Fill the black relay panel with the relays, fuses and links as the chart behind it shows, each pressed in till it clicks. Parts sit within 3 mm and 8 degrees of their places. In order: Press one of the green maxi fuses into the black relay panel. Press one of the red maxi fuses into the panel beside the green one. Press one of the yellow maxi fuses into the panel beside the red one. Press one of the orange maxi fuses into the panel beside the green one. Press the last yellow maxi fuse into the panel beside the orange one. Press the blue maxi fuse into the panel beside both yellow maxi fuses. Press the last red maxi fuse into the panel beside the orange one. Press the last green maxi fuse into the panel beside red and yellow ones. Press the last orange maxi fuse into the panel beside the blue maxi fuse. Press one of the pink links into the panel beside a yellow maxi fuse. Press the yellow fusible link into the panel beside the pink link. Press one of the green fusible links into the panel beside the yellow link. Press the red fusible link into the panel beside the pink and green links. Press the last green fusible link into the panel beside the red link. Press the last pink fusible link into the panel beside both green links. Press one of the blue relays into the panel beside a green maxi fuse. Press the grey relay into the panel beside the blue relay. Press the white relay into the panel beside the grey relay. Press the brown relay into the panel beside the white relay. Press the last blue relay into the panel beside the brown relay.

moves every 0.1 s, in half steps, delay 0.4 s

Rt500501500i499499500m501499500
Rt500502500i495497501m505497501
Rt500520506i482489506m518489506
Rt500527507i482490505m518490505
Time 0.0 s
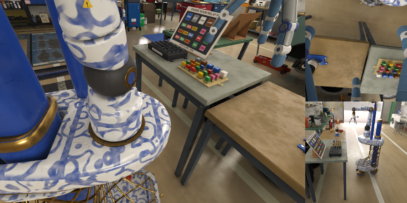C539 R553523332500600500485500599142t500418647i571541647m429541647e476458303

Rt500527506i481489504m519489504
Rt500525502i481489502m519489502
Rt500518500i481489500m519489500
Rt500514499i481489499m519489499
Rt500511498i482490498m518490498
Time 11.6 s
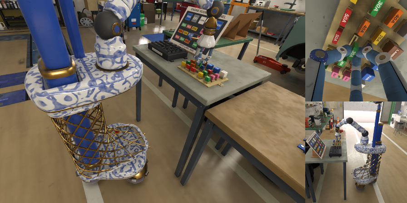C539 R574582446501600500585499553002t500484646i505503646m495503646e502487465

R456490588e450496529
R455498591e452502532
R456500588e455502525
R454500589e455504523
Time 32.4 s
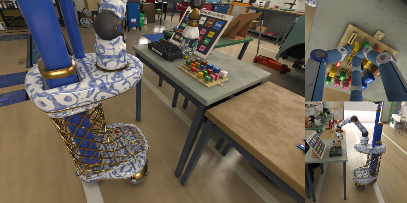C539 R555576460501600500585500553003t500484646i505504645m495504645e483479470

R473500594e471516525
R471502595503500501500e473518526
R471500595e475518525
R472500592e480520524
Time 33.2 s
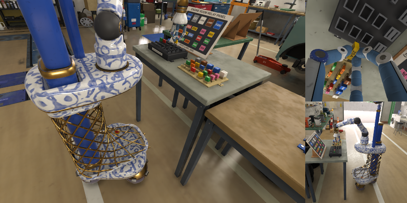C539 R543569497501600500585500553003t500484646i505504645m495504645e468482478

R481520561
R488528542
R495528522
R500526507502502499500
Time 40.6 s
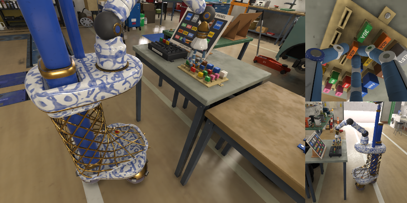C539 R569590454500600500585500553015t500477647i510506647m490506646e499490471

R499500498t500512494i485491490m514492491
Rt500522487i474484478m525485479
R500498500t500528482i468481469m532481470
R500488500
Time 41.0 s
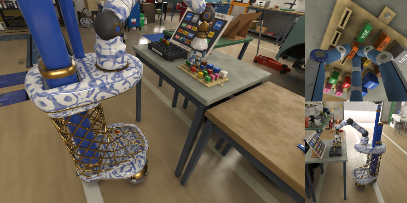C539 R568590454500600500585500553008t500482648i507504648m493505647e499490471

R500476500t500527483
R500460500e486488499
R498446504
R491434515
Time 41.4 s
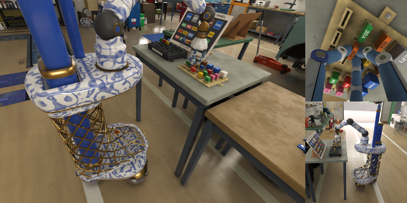C539 R568590454500600500585500553003t500484646i505504646m495504645e499489470

R482428532
R466446556t500520487i469485472m530485473
R454468575t500495504i500503502m500503503e442486519
R448484584t500497504i499502502m501502503e441494527
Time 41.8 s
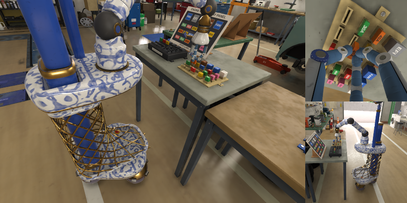C539 R568582454501600500585500553002t500485646i505504646m495504645e496486470

R447496586t500499503m502501502e445498525
R446500587t500503501e448502522
R446500587t500505500
R446500587t500506500
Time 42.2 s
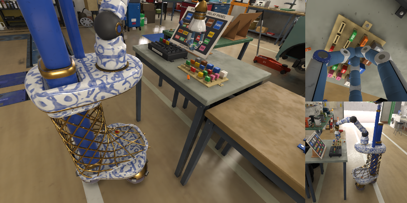C539 R563570463501600500585499553000t500491643i505500645m495500644e484481471

R446500587t500506499
R446500587t500505498i492496496m507496496e459514521
R447500586i493496496m506496496e460518522
R447500589e463516520
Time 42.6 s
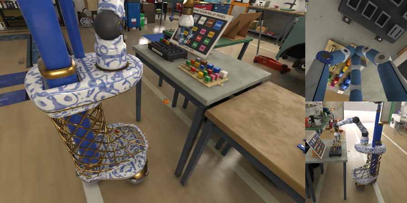C539 R549569485501600500585499553000t500490647i507503648m494503648e473481476

R447500589i492496496m507496496e468516517
R447500589t500505497e471520518
R447502586e474524518
R450504582e478524518
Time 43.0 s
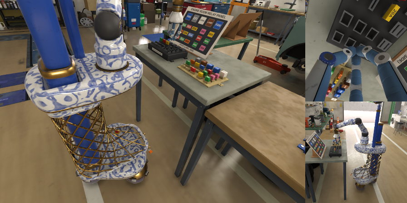C539 R537569504501600500585500553000t500492648i507503648m494503648e463483480

R456510574t500504498i493496496m506496496e484524519
R466522556e488524519
R475530539
R486530520
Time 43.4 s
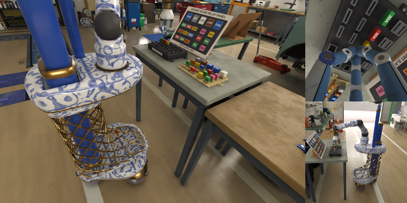C539 R525569523501600500585500553000t500492647i506503648m494503648e456488484

R497526507
R500516500i494497496
hold
hold
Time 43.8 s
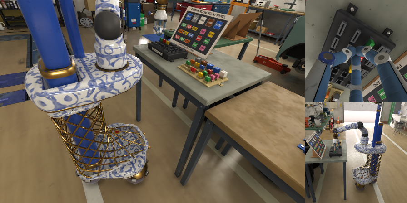C539 R516574536500600500585500553000t500492647i506503648m494503648e454493488

R502498499m505496496
R502498499500502500500
hold
R500492500t500502498i496498497m503498497
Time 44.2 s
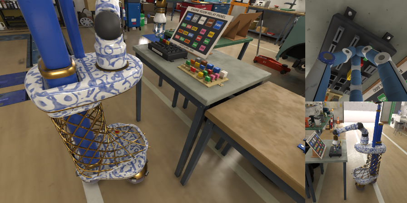C539 R516577537500600500584500553000t500492647i507503648m494503648e454495489

R500478500t500493499i506503499m494503499
R502464496t500483500i516509500m484509500
R504452488t500482500i519511500m481511500
R512452469500498500500t500486500i515509500
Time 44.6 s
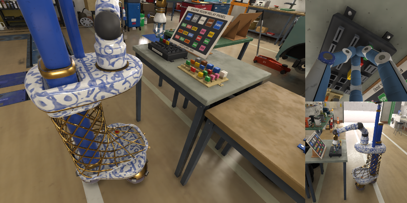C539 R516577537500600500585500553000t500492647i506503647m494503647e454495489

R520458445t500494500m492505500e498468473
R527470425i502502500m498502500e499466472
R529484414e503466470
R533494409e510468470
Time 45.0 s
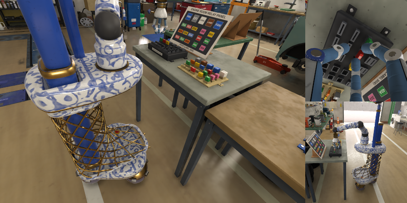C539 R516570536500600500585500553025t500478647i518509647m482509647e454491487

R535498408498498501500i499500500e514472473
R533500409e517474473
R533500409e518476475
R532500410500500500500e520478476
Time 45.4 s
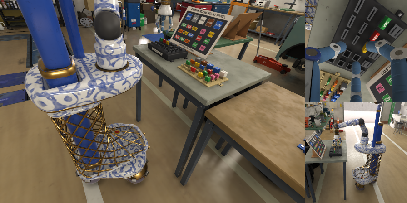C539 R523563518500600501585499553041t500472647i525514647m475514647e454483481

R533500409e524480474
R532500415e526484477
R529498421498498501500e525486480
R523498434e523490484
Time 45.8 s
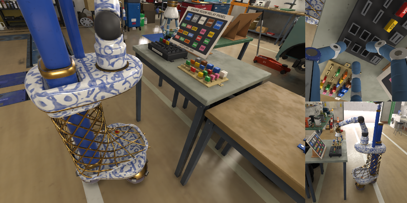C539 R531563498500600501584500554041t500472647i524514647m475514647e457477474

R520500445e518492487
R514500466e512496493
R505500485
R501500497
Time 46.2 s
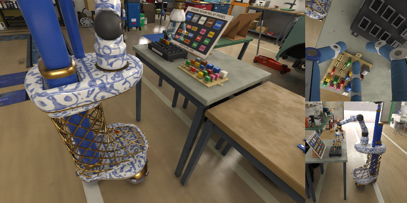C539 R538563480499600501584500555041t500472647i524514647m475514647e463473469

hold
hold
Re503492486
Re513478464
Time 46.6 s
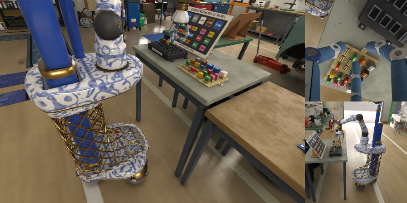C539 R540563474499600501583500555041t500472647i524514647m475514647e466472466

Re520470448
Re520472445
Re521476450
Re520480452
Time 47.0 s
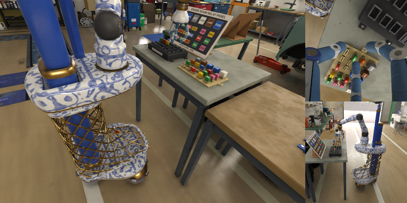C539 R540563474499600501584500555041t500472647i524514647m475514647e466471466

R491498501e514482454
R474498504e497484460
R454498505
R431498507
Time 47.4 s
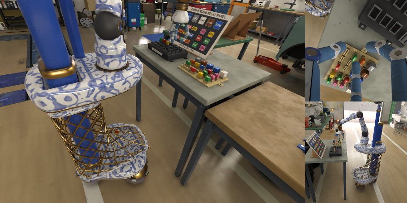C539 R540563474499600501584500555041t500472647i524514647m475514647e470465455

R414498508
R403500510
R398500509
R398498509498500501500
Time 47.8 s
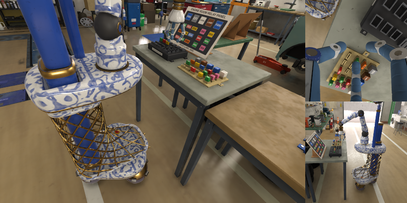C539 R533563475499600501584500555041t500472647i524514647m475514647e470462445

R399498508
R406500508
R422500506
R438498505
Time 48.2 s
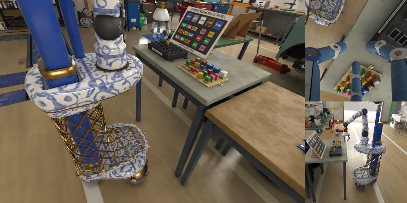C539 R514563477500600501584500555041t500472647i524514647m475514647e463457430

R458498505
R480500503
hold
R500500500
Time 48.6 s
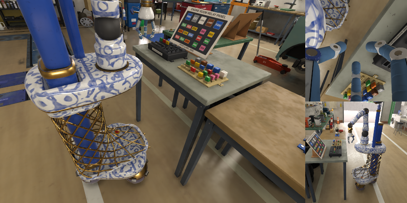C539 R493563478500600501584500554041t500472647i524514647m475514647e462456418

hold
R503498505
R513498520
R522498540
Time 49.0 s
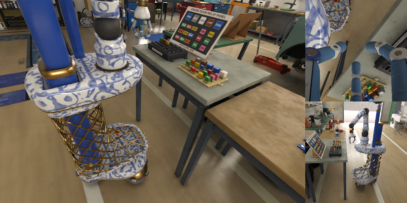C539 R489563479499600500584500554041t500472647i524514647m475514647e462456416

R533498562500502500500
R543498574
R548500583
R549502587
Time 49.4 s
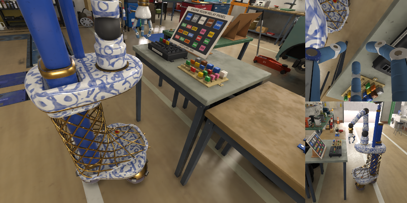C539 R490563482499600500584501554041t500472647i524514647m475514647e462456418

R551502591e501534600
R551500591e506540597
R552500592
R553500590502502499500
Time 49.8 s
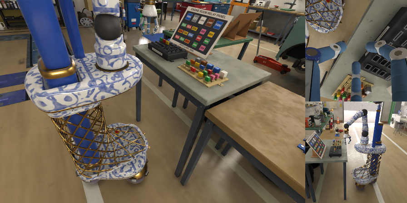C539 R499563499499600500584501554041t500472647i524514647m475514647e460458438

R553500590
R554500591
R552500592
R552500588
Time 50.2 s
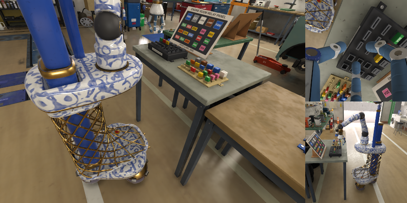C539 R509563516499600499584501554041t500472647i524514647m475514647e462467460

R547500581
R542500568502502499500
R531500554
R523498538
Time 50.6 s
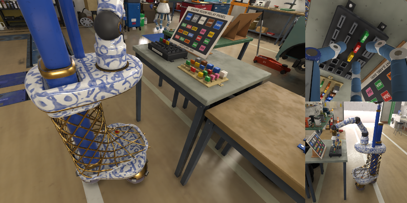C539 R521563538499600499585501553041t500472647i524514647m475514647e470480476

R510498517
hold
hold
R500498500
